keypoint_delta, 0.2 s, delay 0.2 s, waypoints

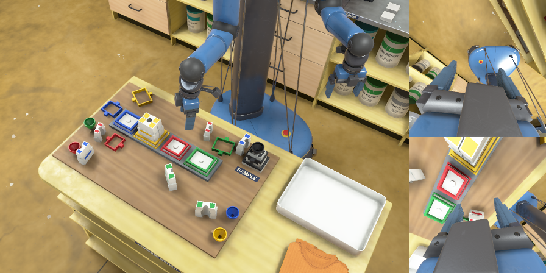R -65 1079 896, -11 99 -1, -21 -1 98, 74. L 498 1081 1014, 0 100 0, -100 0 -8, 94. Base. Camera 1188, 0 80 60, 100 0 0

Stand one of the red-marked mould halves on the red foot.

R552521495469499505531501508 L500500499500499501500500502 B500500500
